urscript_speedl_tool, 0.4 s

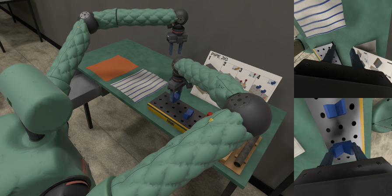R 186 686 828, 0 100 0, -70 0 -72, 56. L 192 536 1075, 0 100 0, 96 0 27, 46. Base. Camera 1665, 2 64 76, 100 -4 0

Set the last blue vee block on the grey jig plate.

speedl(in_tool([0.000, 0.002, 0.043, 0.00, 0.00, 0.00]), a=5) # right
rq_move(149) # right
speedl(in_tool([-0.001, -0.001, -0.001, 0.00, 0.00, 0.00]), a=5) # left
rq_move(149) # left
set_base([0.000, 0.000, 0.000])
